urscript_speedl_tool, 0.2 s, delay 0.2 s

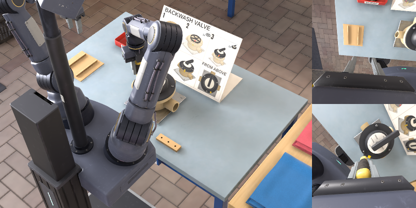R -134 1287 1397, 0 100 0, 94 0 34, 29. L -408 1233 1617, 0 100 0, 76 0 -65, 46. Base. Camera 1540, -4 73 68, 100 5 0

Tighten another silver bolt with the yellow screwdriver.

speedl(in_tool([0.001, -0.008, 0.001, -0.03, 0.01, 2.24]), a=5) # right
rq_move(255) # right
speedl(in_tool([0.000, 0.000, 0.000, 0.00, 0.00, 0.00]), a=5) # left
rq_move(149) # left
set_base([0.000, 0.000, 0.00])
